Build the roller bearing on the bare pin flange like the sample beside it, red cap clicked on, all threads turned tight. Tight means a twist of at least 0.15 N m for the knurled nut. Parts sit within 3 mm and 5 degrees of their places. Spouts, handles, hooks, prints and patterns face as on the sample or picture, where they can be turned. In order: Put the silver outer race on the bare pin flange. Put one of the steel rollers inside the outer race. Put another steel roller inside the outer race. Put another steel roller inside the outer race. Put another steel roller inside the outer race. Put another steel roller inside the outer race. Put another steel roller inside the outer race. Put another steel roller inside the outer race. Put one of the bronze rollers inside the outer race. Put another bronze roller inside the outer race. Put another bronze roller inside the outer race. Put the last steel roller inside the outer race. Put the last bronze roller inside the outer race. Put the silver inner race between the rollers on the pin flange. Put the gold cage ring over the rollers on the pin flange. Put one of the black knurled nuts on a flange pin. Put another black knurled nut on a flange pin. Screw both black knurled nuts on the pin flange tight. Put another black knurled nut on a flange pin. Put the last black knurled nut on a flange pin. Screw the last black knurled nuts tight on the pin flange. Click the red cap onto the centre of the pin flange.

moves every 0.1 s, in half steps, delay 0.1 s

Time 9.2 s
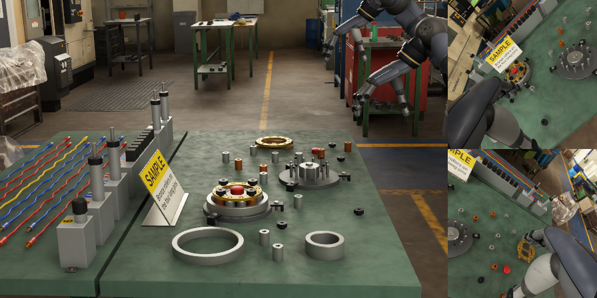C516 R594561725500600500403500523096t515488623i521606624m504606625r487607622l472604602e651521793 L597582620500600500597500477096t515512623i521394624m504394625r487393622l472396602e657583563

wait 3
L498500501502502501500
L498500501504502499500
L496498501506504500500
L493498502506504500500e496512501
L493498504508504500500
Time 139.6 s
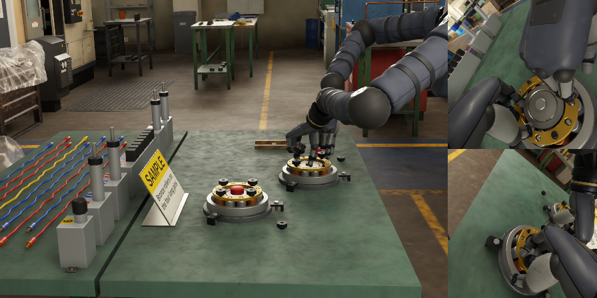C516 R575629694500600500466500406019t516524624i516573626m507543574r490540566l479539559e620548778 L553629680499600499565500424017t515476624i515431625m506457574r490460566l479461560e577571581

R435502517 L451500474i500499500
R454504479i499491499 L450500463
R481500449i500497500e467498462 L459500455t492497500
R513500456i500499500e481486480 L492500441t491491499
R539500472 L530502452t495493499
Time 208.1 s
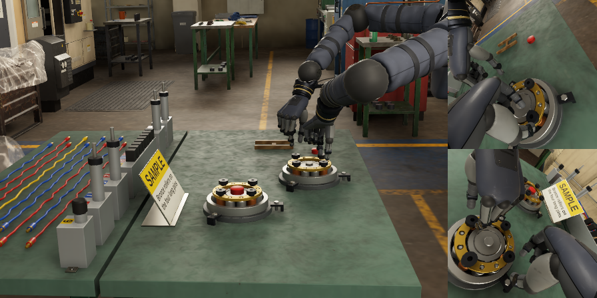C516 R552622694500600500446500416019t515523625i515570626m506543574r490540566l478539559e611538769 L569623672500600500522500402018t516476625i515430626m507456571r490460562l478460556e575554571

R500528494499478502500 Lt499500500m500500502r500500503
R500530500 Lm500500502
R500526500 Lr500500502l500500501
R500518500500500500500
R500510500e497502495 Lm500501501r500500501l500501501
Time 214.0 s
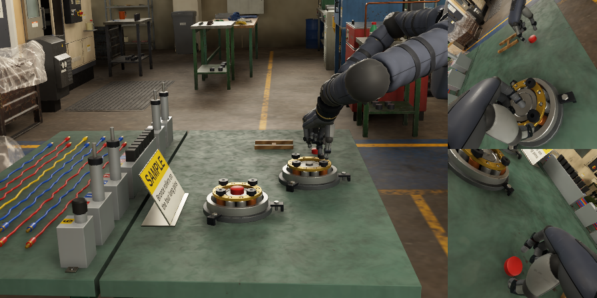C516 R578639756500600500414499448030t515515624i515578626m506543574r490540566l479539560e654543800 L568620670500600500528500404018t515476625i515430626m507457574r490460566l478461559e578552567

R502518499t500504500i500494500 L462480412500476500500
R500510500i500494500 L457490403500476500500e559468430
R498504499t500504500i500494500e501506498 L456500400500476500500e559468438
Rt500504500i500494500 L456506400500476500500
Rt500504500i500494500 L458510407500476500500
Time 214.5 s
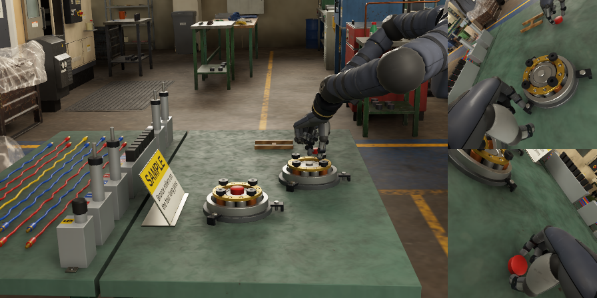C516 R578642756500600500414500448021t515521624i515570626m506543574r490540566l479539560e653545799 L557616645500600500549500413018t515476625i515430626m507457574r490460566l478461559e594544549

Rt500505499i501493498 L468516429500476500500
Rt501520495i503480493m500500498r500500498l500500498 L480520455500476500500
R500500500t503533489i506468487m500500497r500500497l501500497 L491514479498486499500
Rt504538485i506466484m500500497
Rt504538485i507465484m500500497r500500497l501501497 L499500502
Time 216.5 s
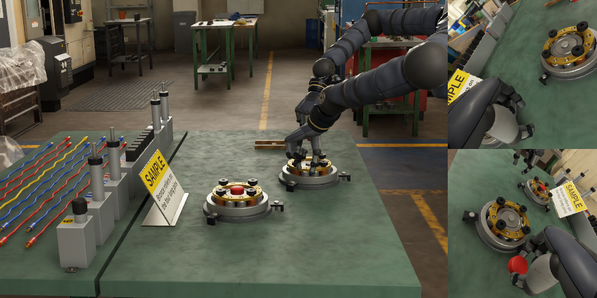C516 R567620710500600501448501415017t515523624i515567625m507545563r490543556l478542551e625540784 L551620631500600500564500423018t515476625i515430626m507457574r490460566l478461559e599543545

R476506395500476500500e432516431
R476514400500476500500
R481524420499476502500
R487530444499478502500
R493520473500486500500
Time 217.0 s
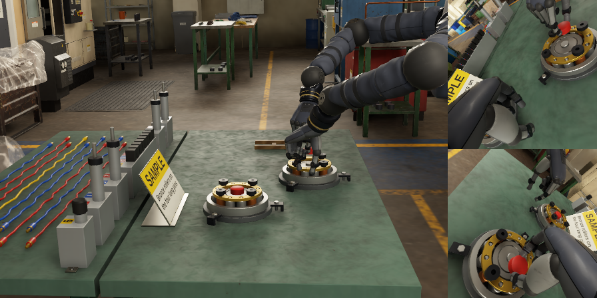C516 R561625685500600500469500405017t515523624i515567625m507545563r490543556l478542551e610549766 L551620631500600500564500423018t515476625i515430626m507457574r490460566l478461559e599543545

hold
R501500502
hold
R500500500
R501500498
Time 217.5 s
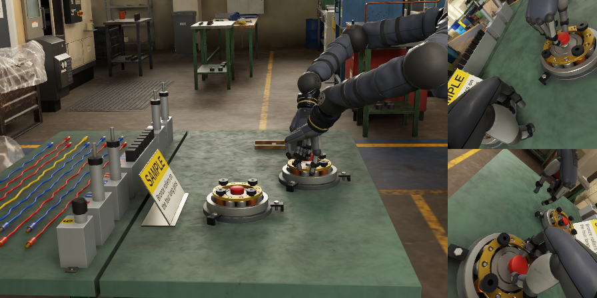C516 R561626682500600500473500404017t515523624i515567625m507545563r490543556l478542551e610550765 L551620631500600500564500423018t515476625i515430626m507457574r490460566l478461559e599543545

R503504497
R502512499
R502520501
R502520501
R502516501
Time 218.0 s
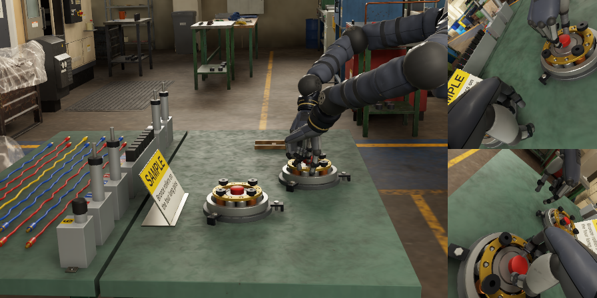C516 R561630682500600500473500404017t515523624i515567625m507545563r490543556l478542551e610552764 L551620631500600500564500423018t515476625i515430626m507457574r490460566l478461559e599543545

hold
hold
R499508502
R499514502
R499518502
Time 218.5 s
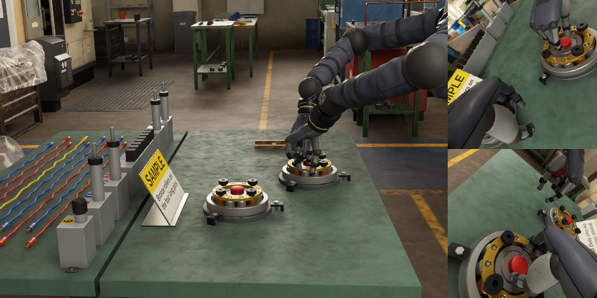C516 R561631682500600500473500404017t515523624i515566625m507545563r490543556l478542551e610553764 L551620631500600500564500423018t515476625i515430626m507457574r490460566l478461559e599543545

R499524502
R499528502
R499530502
hold
hold
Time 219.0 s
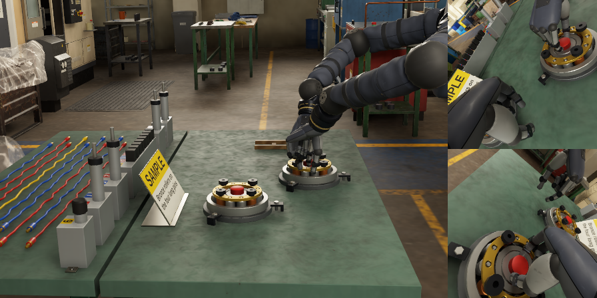C516 R561631682499600500473500404018t515523624i515566625m507545563r490543556l478542551e610554763 L552620631500600500564500423018t515476625i515430626m507457574r490460566l478461559e599543545

R499520504t503529491i505473490
R501510502t501510498i502490498
R501506502t500499500i499500500
R504502501t498498500i496502500
R503482503t499497500i498503500
R500458506500502500500t499496500i499503500
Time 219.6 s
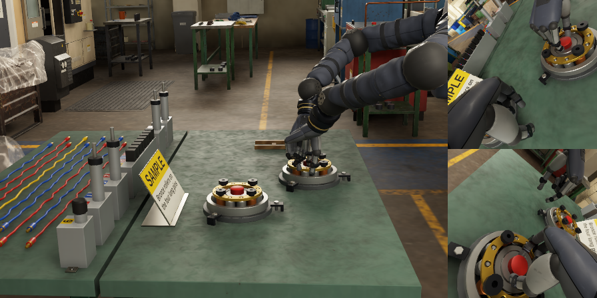C516 R561631682500600500473500404021t516520624i515569625m507545563r490543556l478542551e610553764 L551620631500600500564500423018t515476625i515430626m507457574r490460566l478461559e600543545

R498444529499514502500t500490500i500512500m500499505r500498504l501498503e512452532
R501446556500526500500t500484500i500519500m500500506l500499503e524444548
R501462584500530500500t500487500m500500506r500498507l501498505e541454561
R502482602500532500500t500493500m499500506r500500504l500499503e552472565
R500494610500532500500i500503500m499499505r500500503e557480562
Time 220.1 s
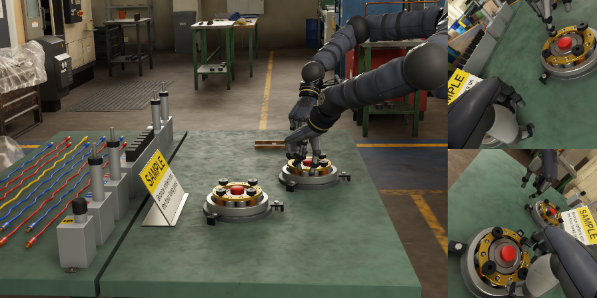C516 R561618699499600501452500412047t515504624i515588625m507544570r490541562l479540556e619541778 L551620631500600500564500423018t515476625i515430626m507457574r490460566l478461559e600543545

R500500610500532500500r500500502l500500502
R499500608500530500500m500500502r500500502
R501502606501530498500r500500502
R501508600500532500500r500500502l500500502e552496536
R501514585500530500500e542496527
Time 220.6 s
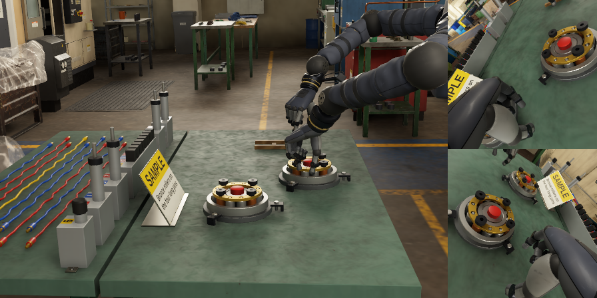C516 R561618726500600500430500428047t515504624i515589625m506544574r490541564l478540558e635539792 L551620631500600500564500423018t515476625i515430626m507457574r490460566l478461559e599543545

R500510550500518500500r500499501e520496512
R499504516l501499501e507500504
hold
hold
hold
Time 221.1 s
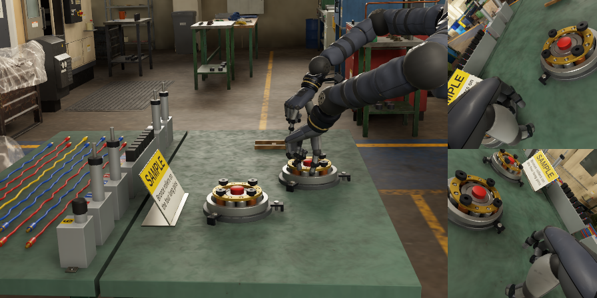C516 R561620735500600500423500437047t515504624i515589625m506544574r490540566l479539560e638539793 L551620631500600500564500423018t515476625i515430626m507457574r490460566l478461559e600543545

hold
hold
hold
hold
hold
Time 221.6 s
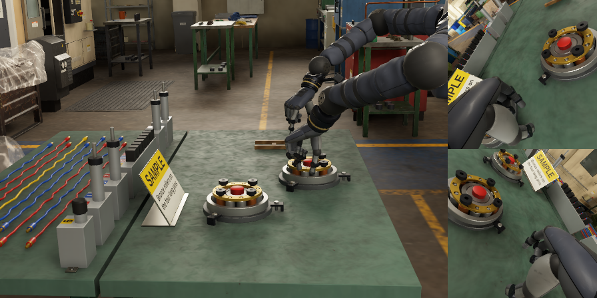C516 R561620736500600500423500436047t515504624i515589625m506544574r490540566l479539560e638539793 L551620631500600500564500423018t515476625i515430626m507457574r490460566l478461559e600543545

hold
hold
hold
hold
hold
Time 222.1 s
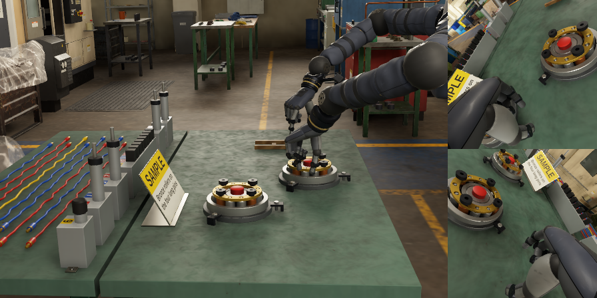C516 R561620736500600500423500436047t515504624i515589625m506544574r490540566l479539560e638539793 L551620631500600500564500423018t515476625i515430626m507457574r490460566l478461559e600543545

done
